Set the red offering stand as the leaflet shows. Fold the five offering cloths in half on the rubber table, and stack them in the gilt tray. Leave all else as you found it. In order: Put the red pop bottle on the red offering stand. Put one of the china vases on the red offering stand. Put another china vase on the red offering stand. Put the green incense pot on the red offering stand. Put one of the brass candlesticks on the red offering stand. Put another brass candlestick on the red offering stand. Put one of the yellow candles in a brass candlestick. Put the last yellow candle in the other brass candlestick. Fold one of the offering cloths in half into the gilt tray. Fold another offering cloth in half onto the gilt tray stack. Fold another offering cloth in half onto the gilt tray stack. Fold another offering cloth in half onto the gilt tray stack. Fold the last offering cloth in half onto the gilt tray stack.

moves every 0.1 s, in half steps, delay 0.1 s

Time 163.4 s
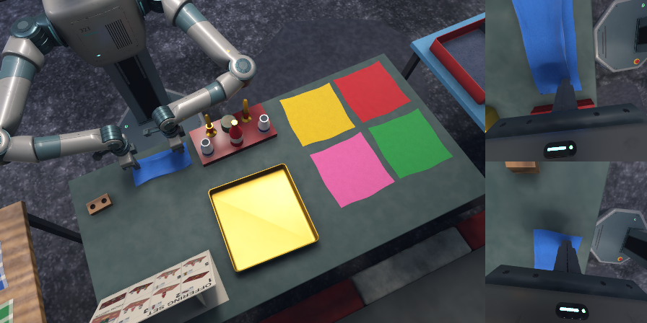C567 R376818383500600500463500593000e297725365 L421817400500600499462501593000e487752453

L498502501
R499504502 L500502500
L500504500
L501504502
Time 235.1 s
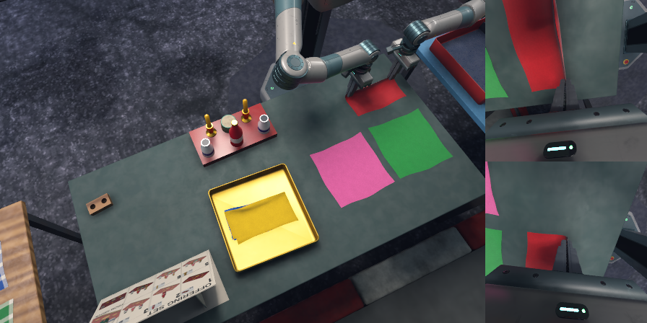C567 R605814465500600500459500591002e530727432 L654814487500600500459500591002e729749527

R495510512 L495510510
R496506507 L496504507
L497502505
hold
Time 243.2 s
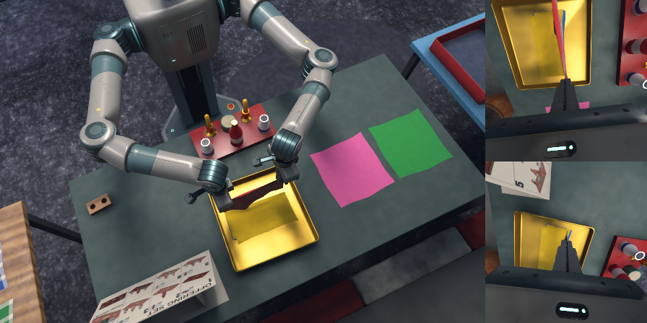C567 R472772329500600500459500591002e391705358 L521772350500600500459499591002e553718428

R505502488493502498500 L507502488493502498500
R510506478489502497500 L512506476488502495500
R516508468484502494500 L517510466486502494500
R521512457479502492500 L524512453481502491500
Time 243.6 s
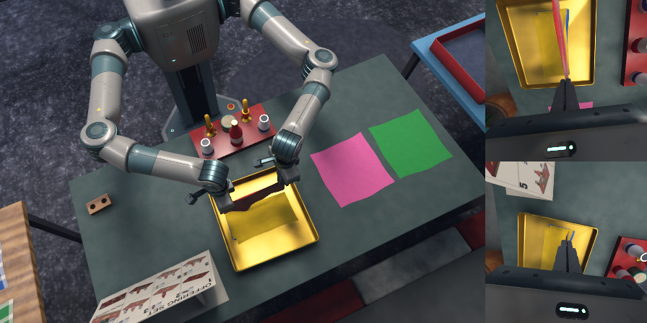C567 R473773326501600496460504592002e392705358 L522773347501600496460504592002e553719429

R526516447476504490500 L529516444476504488500
R528518440474504489500 L533518434471504487500
R531520435469504488500 L535520427469504488500
R532520432467504487500 L537520425469504488500
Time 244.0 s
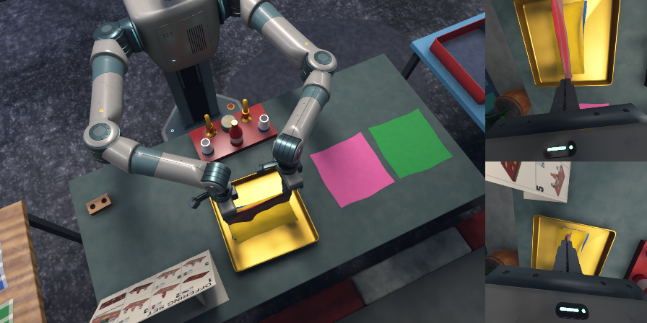C567 R478776317507598483463519591002e393706358 L527776337507598482463519591002e552721428

R532520432467504487500 L537520427469504486500
R529516442472502489500 L532518437471504487500e498516499
R524516453477502492500 L527516449476502490500
R517520466484502494500 L520520463482502495500
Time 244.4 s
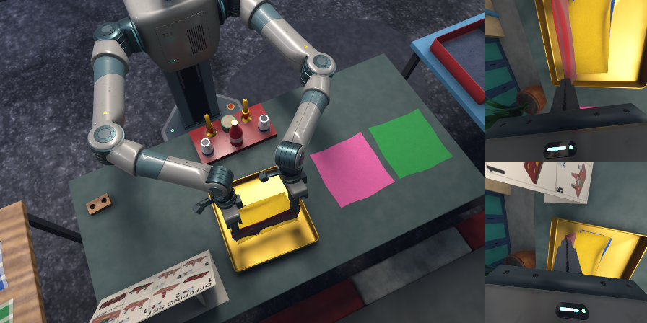C567 R483779306512594467466535587002e394709358 L533779326513594468466535588002e552724428

R512528478488502495500 L514528475489500497500
R504536493493500496500 L504536493493500498500
R496540507495500497500 L498538507495500497500
R490534524 L491532526495500497500
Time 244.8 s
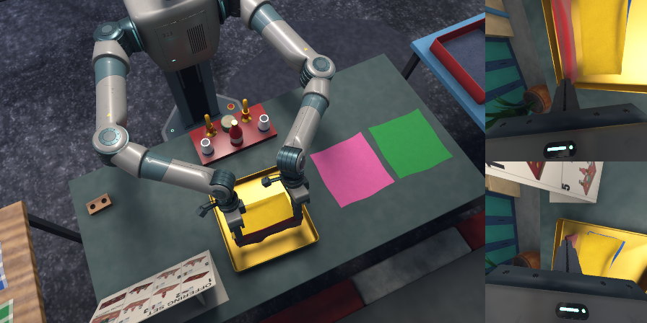C567 R486785302515590459468543584002e396712358 L536785320515590460468543584002e552727428

R485522535498500499500 L486524537
R483518542496500499500 L486520544496500499500
R484520544 L483518542
R483524542498500499500 L485524542498500499500
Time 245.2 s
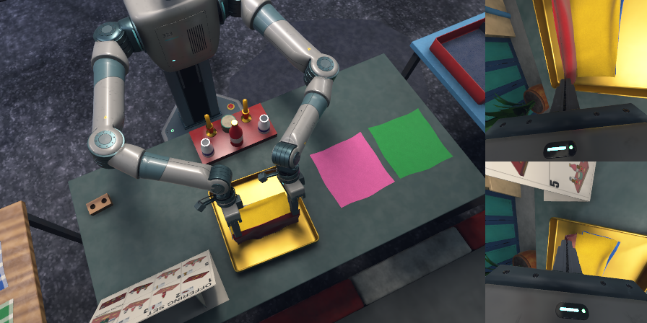C567 R484790307516589457469546583002e392715357 L534790326516589457468546583002e556731432

R484526540498500499500 L484526540498500499500
R484528538498500499500 L486528537498500499500
R484526538496500499500 L484526538496500499500
R486526537 L486528537
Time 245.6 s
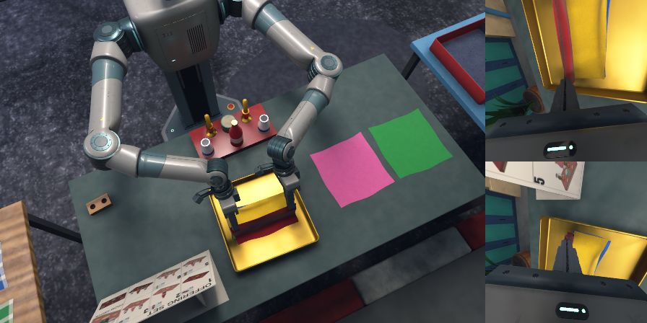C567 R481795314516588455469548582002e388716357 L531795332517588456469547582002e561734437

R486528537498500499500e489512499 L486528537498500499500
R485530535498500499500 L485530535498500499500
R485532535498500499500 L485532535498500499500
R487532535498500499500 L487532535496500499500
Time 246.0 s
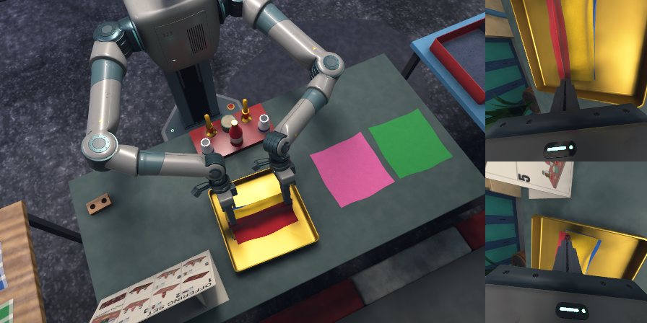C567 R479799319517587454469549581002e385718356 L529799338517587454469549581002e563738441

R487532535496500499500 L487530535
R487532533 L487532535498500499500
R487532533496500499500 L487532533498500499500e508516514
R488528531 L487528529e505516511
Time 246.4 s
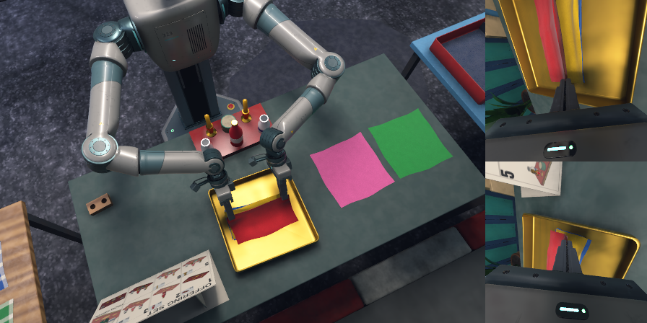C567 R477806326518586452470551580002e384722356 L527806344518586452469551580002e566743444

R491524526498500499500 L490524524498500499500e502516508
R493516519 L493518519498500499500
R494514514 L494514516
hold
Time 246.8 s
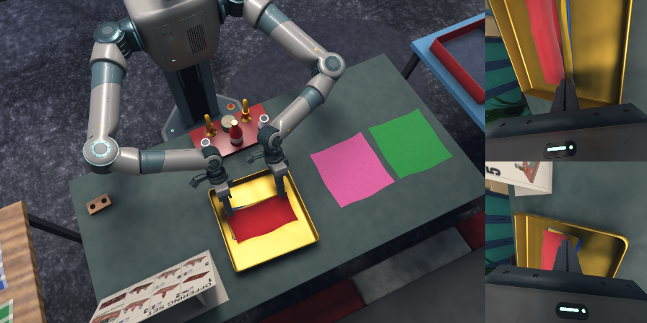C567 R475810329518585451470553580002e383725356 L525810348518585451470553579002e567745446

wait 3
R499498502
hold
R497498503 L498498501
hold
hold
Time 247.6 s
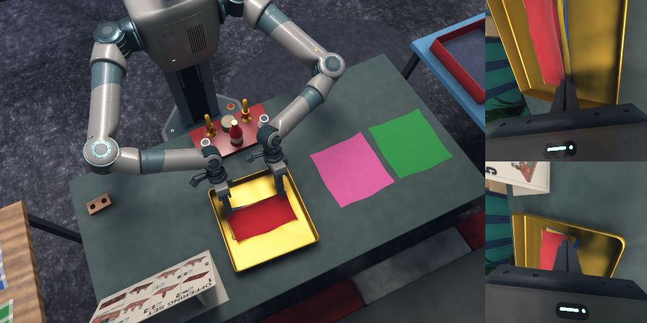C567 R475811330518585451470553580002e382726356 L525811349518585451470553579002e567746447

L499498502
hold
hold
R498498501498500499515 L499498502500500500515
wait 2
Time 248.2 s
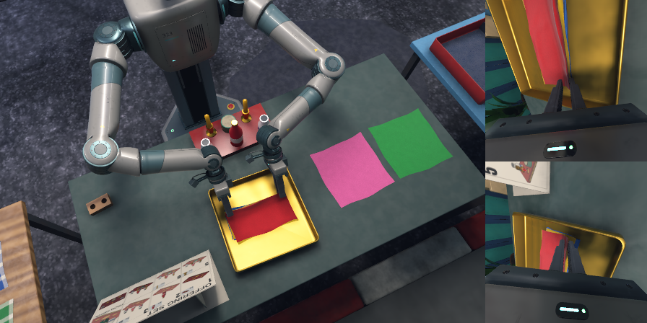C567 R475811330518585450470553579017e382726356 L525811349518585451470553579017e567746447

R499498502500500500500
R499496504 L499496502
R498492507 L497492505
R496482509 L495482510
R494474514 L494474516
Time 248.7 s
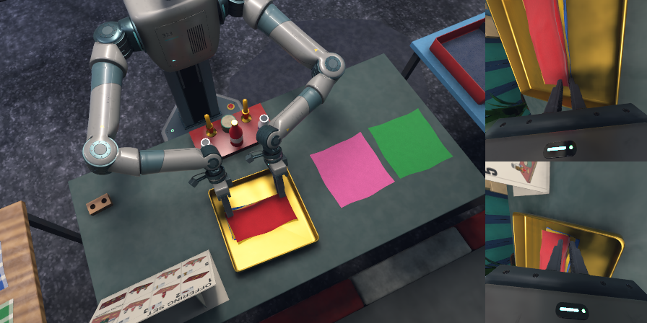C567 R474811330519585450470553579017e382726356 L524811349518585451470553579017e567746447

R492466521 L492464521
R491458526 L491458526
R489454528505500503500e496464499 L489452526504500501500e505490503
R488452531516498506500 L487452529514498506500e502466491
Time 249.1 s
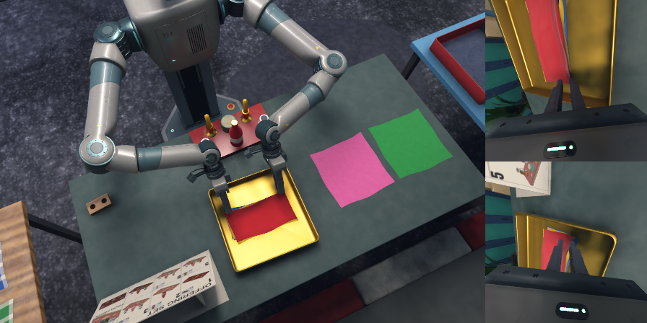C567 R473806333519585450470553579017e380723356 L523806352518585451470553579017e568743448

R486452531526498511500 L486454531526496509500e497454482
R486452531531496514500 L486452531532496511500
R486450529534496515500 L484452530535496515500
R487450529535496515500 L485448527535496515500
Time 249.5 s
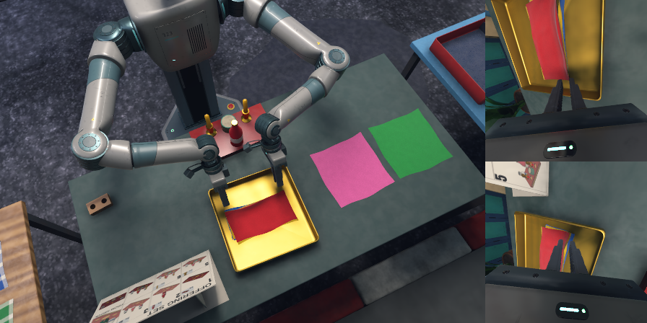C567 R471798338515591461467542585017e379715356 L521798357515591461467542585017e569737446

R489448526535496513500 L487448527535496515500
R488448524535496513500 L486446525535496515500
R488448522533496513500 L485448521533496513500
R489452520529496513500 L487452518529498513500
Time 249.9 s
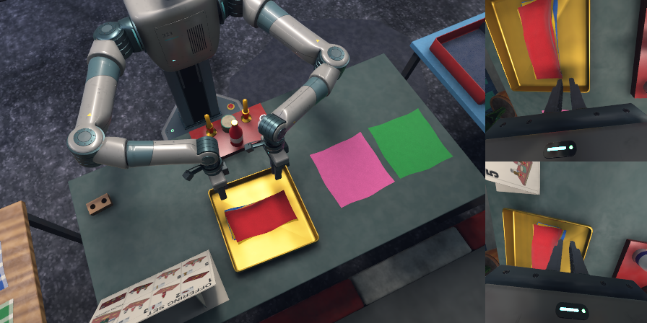C567 R469789343508598481462520590017e380710357 L519789362507598482462520590017e566730441

R490462517524498510500 L490460515524498510500
R493470512517498508500 L493470512517498508500
R494480508512500505500 L496480507511498503500
hold
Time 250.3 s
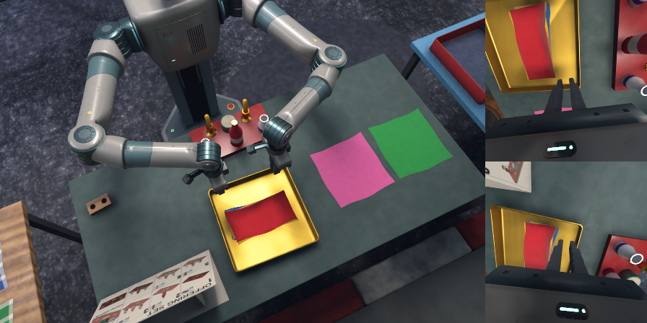C567 R468783345502600496460505591017e382707357 L518783364501600496460504592017e562726437

L499496502502500499500
hold
hold
B500502500
B500508500
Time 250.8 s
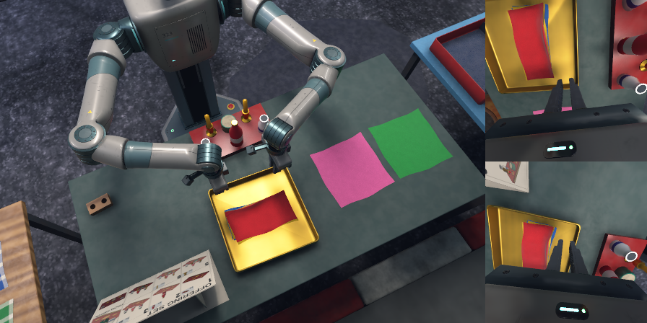C567 R467781346500600500460501591017e383707357 L517781364500600500459500591017e561725436

B500518500
L504498505 B500528500
B500538500
B500547500
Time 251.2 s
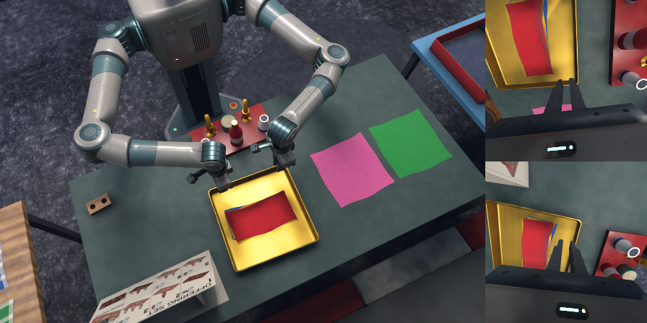C567 R472781348501600500460501592017e389707360 L522781367501600500459500591017e567725439

B500554500
B500559500
B500564500
B500568499
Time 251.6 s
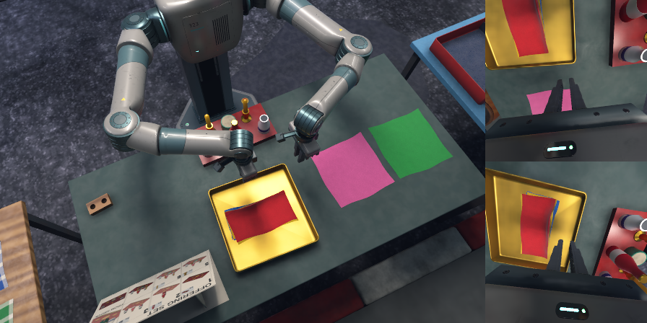C567 R490781356500600500460501591017e409707369 L540781375501600500459500591017e587725448

B500571499
B500572500
B500571501
B500569500
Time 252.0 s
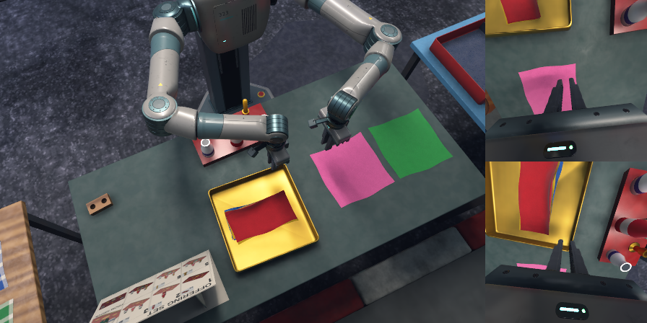C567 R516781368500600500460501592017e435707381 L566781386501600500460500591017e614725460

B500565500
B500561500
B500555500
B500548500
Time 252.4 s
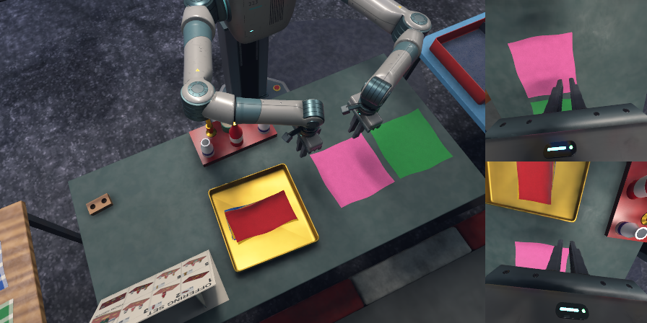C567 R545781381500600499460501592017e461707392 L595781400500600500459500591017e639725472

B500540500
B500531500
B500521500
B500511500
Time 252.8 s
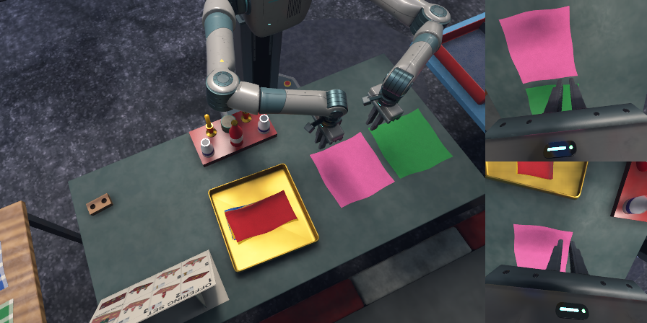C567 R562781388500600499460501592017e476707400 L612781407500600500460500591017e655725479

hold
hold
hold
hold
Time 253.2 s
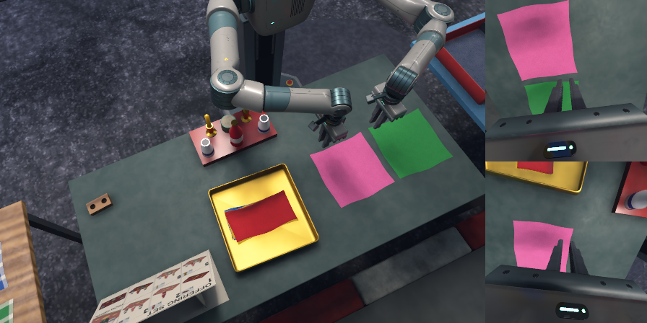C567 R564781389500600499460501592017e479707401 L614781408500600500460500591017e658725480

hold
R503504495500500500523 L503506497500500500523
R504514486 L505514488
R511528472 L510528476
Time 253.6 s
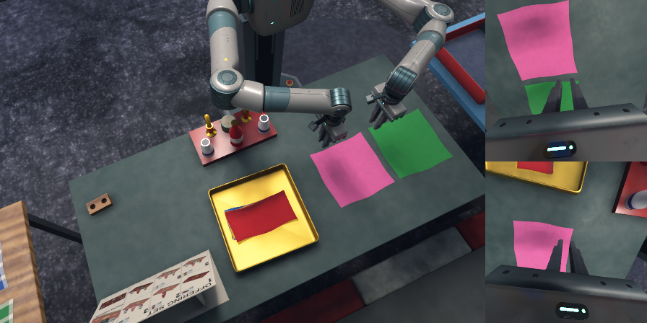C567 R564781389500600499460501592018e479707401 L614781408500600500460500591037e658725480

R516538462 L515538465
R522550448500498500500 L520550455
R524558439 L524560447498498501500
R527564436 L526566445
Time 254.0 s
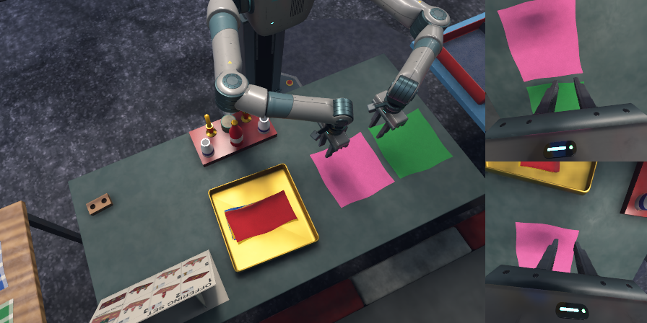C567 R566788383500600500460500591040e483711401 L616788402500600500460500591040e655728477

R525568436498498501500 L526570445
R524574445 L522576452
R518580455 L516580462499498498500
R511580472 L510578478
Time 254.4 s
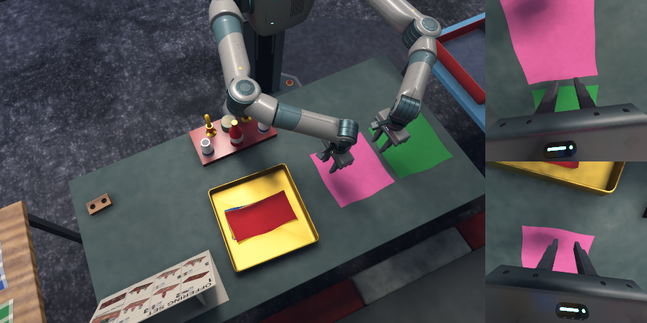C567 R570798373500600501459499591040e492719401 L620798393500600500459500591040e649734473

R506572486 L504570491
R501556496 L501554498e484528496
R501540502 L498538501498500501500e489518497
R499520502500498500500
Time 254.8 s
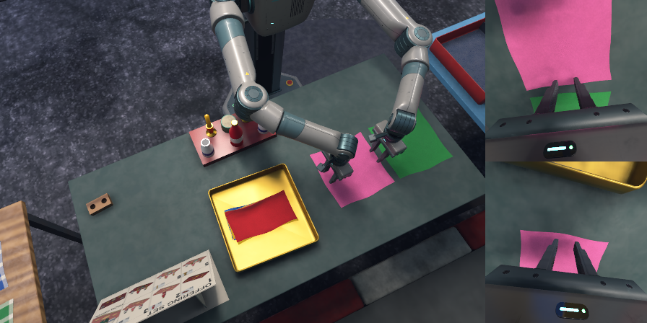C567 R573813367500600500458500591040e497728403 L622813389500600501458500591040e645740471

R499508502 L499508502
hold
R499498502
hold
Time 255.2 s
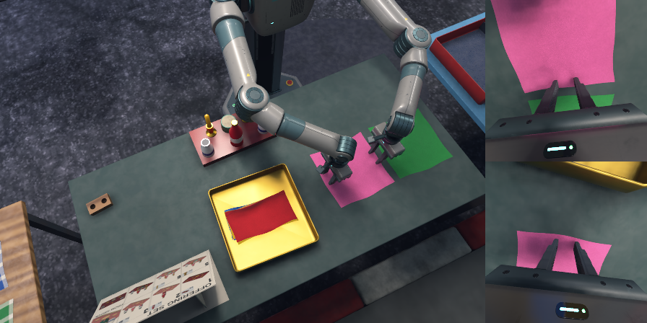C567 R573816367500600500458499591040e497729403 L622816389500600500458500591040e645741471

hold
R497502503 L497502503
R497508503 L495508504
R497514503 L494512502
R498514501 L496512501
